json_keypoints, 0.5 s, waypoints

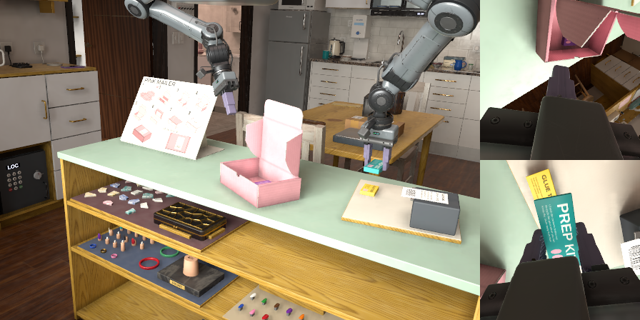R 382 -280 127, 20 5 -98, 23 -97 0, 43. L 209 176 225, -13 -52 -85, -20 -82 53, 0. Base. Camera -761 -889 509, 66 69 -30, 73 -68 4
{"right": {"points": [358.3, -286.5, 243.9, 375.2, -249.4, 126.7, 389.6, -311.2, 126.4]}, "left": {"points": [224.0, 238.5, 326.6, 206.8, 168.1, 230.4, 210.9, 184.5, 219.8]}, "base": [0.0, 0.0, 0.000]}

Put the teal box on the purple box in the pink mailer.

{"right": {"points": [165.5, -219.9, 244.4, 190.9, -193.8, 127.0, 189.0, -246.9, 126.8]}, "left": {"points": [223.8, 238.4, 326.6, 206.7, 168.0, 230.4, 210.7, 184.4, 219.7]}, "base": [-0.1, 0.1, 0.000]}
